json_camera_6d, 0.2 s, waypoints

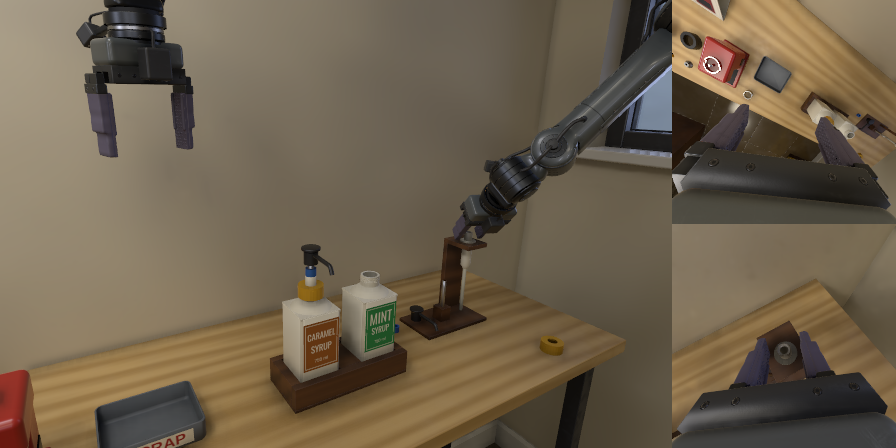R 301 17 976, -15 48 87, 98 -3 19, 44. L -245 -106 563, -2 95 31, 62 -23 75, 94. Base. Camera 485, 2 -96 -27
{"right": {"position": [0.301, 0.017, 0.976], "rotation": [-0.118, -0.879, 0.462, 0.982, -0.034, 0.186], "gripper": 0.044}, "left": {"position": [-0.245, -0.106, 0.563], "rotation": [-0.782, -0.208, 0.588, 0.623, -0.225, 0.749], "gripper": 0.094}, "base": [0.000, 0.000, 0.000]}

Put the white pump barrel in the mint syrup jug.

{"right": {"position": [0.301, 0.017, 0.976], "rotation": [-0.117, -0.879, 0.462, 0.982, -0.034, 0.186], "gripper": 0.004}, "left": {"position": [-0.245, -0.106, 0.563], "rotation": [-0.782, -0.207, 0.588, 0.623, -0.226, 0.749], "gripper": 0.094}, "base": [0.000, 0.000, 0.000]}
